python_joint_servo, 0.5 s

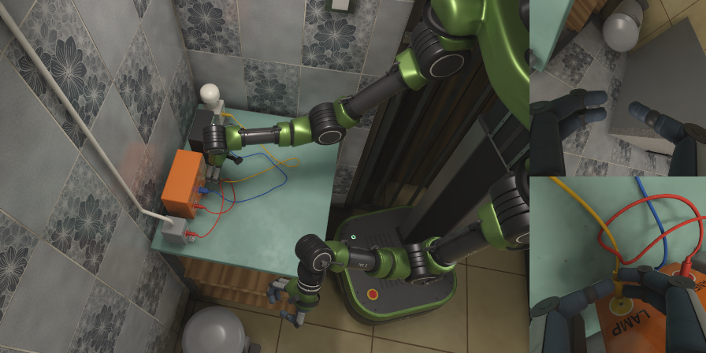R joints 6 36 58 -19 -95 -68, 704 -278 821, 26 28 -92, 41 83 37, 5, tips 0 -12 128, 12 8 131, -12 11 130. L joints -9 11 113 -42 -107 -68, 600 224 952, 57 0 -82, -28 94 -20, 24, tips 0 21 130, 12 -20 130, -12 -20 130. Torso joints 609. Base. Camera 656 447 2156, -8 -46 -89, -98 22 -2
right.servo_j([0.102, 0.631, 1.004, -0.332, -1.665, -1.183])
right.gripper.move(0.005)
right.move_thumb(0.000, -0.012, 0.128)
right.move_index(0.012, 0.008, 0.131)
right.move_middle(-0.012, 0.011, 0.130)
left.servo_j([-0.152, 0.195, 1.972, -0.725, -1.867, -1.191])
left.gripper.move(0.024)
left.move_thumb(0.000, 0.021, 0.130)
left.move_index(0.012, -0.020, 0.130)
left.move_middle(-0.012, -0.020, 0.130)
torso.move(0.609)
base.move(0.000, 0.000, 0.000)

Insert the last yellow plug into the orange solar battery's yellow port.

right.servo_j([0.109, 0.681, 0.916, -0.332, -1.625, -1.176])
right.gripper.move(0.000)
right.move_thumb(0.000, -0.005, 0.124)
right.move_index(0.012, 0.001, 0.127)
right.move_middle(-0.012, 0.005, 0.127)
left.servo_j([-0.152, 0.196, 1.970, -0.725, -1.866, -1.191])
left.gripper.move(0.025)
left.move_thumb(0.000, 0.022, 0.129)
left.move_index(0.012, -0.020, 0.131)
left.move_middle(-0.012, -0.020, 0.131)
